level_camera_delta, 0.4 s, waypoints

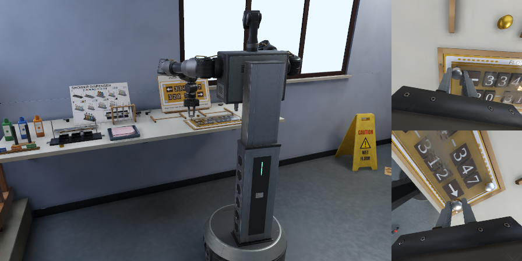R 301 554 2009, 0 100 0, -7 0 100, 24. L -34 593 1979, 0 100 0, 98 0 21, 24. Base. Camera 646, 0 34 94, 100 1 0

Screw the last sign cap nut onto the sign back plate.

R524515484500408500492 L500502499500500500491 B500500500
